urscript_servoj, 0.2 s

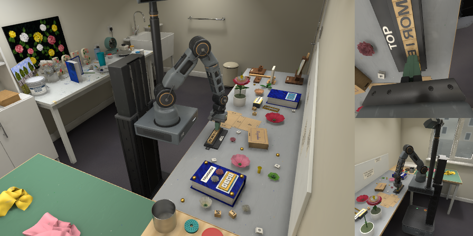R joints -38 33 132 -20 22 -32, 317 166 847, 1 -16 -99, -100 3 -1, 0. Torso joints 541. Base. Camera 653 -1017 1677, -39 76 -53, 90 43 -5
servoj([-0.6549, 0.5822, 2.2958, -0.3565, 0.3809, -0.5500])
rq_move(255)
set_torso([0.541])
set_base([0.000, 0.000, 0.0000])

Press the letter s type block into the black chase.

servoj([-0.6599, 0.5936, 2.2918, -0.3740, 0.3855, -0.5278])
set_torso([0.540])
